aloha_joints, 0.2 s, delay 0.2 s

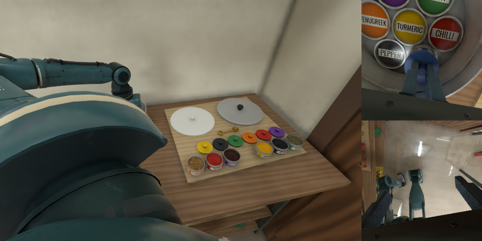R joints 103 62 -76 125 111 -107 66, 338 -239 251, 0 0 -100, 1 -100 0, 110. L joints 75 120 -94 109 92 -72 54, 188 586 55, -1 0 -100, 91 -41 -1, 14. Torso joints 346. Base. Head 55 40. Camera 77 70 483, 43 63 -65, 82 -57 0
[1.305, 2.099, -1.632, 1.900, 1.600, -1.264, 0.944, 0.13, 1.805, 1.074, -1.328, 2.174, 1.929, -1.872, 1.159, 1.00, 0.346, 0.000, 0.000, 0.000, 0.967, 0.704]

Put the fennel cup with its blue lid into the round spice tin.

[1.304, 2.098, -1.635, 1.899, 1.599, -1.261, 0.945, 0.26, 1.805, 1.074, -1.328, 2.173, 1.929, -1.873, 1.160, 1.00, 0.346, 0.000, 0.000, 0.000, 0.966, 0.704]
